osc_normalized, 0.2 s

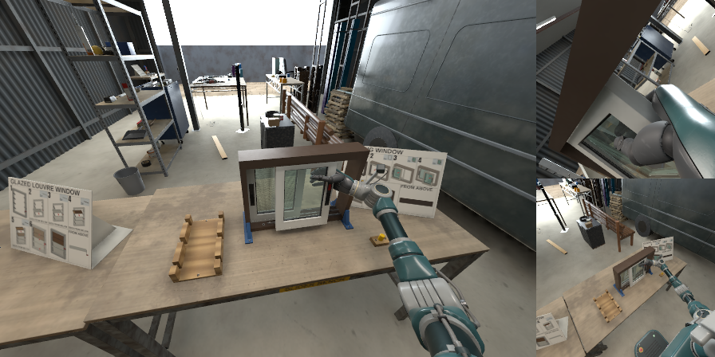R 651 -260 262, -4 99 11, 100 4 2, 0, tips 15 40 124, 21 53 125, 4 51 124, -13 50 121, -28 48 109. Base. Head -8 35. Camera 142 -18 630, 81 -11 -58, -14 -99 0

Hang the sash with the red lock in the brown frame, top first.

[0.014, 0.003, 0.032, 0.005, -0.053, 0.000, 1.00, 0.000, 0.000, 0.000, 0.000, 0.000, 0.000, 0.000, 0.000, 0.000, 0.000, 0.000, 0.000, 0.000, 0.000, 0.000, 0.000, 0.000, 0.000, 0.000, 0.000]
